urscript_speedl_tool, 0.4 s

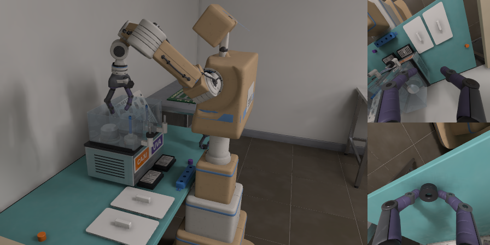R 160 850 1736, -17 97 20, -76 0 -65, 34, tips 0 -26 146, 0 25 146. L -246 393 1121, -7 100 6, -70 0 -71, 48, tips 0 33 146, 0 -32 146. Base. Camera 868, 1 37 93, 100 -3 0

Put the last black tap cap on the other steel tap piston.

speedl(in_tool([-0.010, 0.002, -0.039, 0.00, 0.00, 0.00]), a=5) # right
rq_move(216) # right
set_thumb([0.000, 0.000, 0.000]) # right
set_index([0.000, 0.000, 0.000]) # right
speedl(in_tool([0.000, 0.000, 0.000, 0.00, 0.00, 0.00]), a=5) # left
rq_move(156) # left
set_thumb([0.000, 0.000, 0.000]) # left
set_index([0.000, 0.000, 0.000]) # left
set_base([0.000, 0.000, 0.000])
